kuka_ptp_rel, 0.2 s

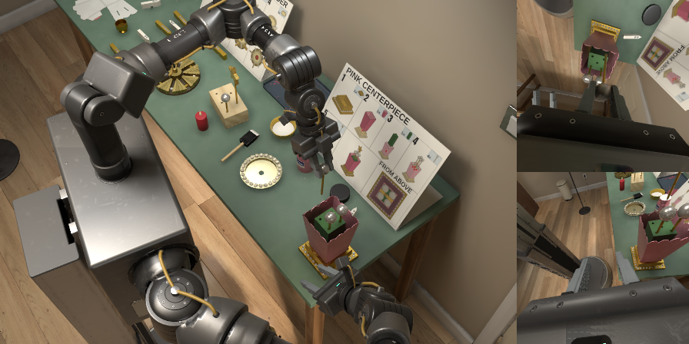R joints 86 53 -123 115 -22 27 -137, 374 -171 271, -26 78 -56, 95 31 0, 45. L joints 92 22 -91 107 -68 -2 98, 505 44 349, 8 -35 -93, 97 23 0, 25. Torso joints 924. Base. Camera 90 -694 1565, 18 54 -82, 92 -40 -6

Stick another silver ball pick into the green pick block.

R: PTP_REL {A1 0.02, A2 0.01, A3 0.01, A4 0.17, A5 0.00, A6 -0.18, A7 0.05}
L: PTP_REL {A1 -0.45, A2 -3.53, A3 0.04, A4 -3.20, A5 0.23, A6 0.02, A7 -1.09}
L: GRIP(21.5)
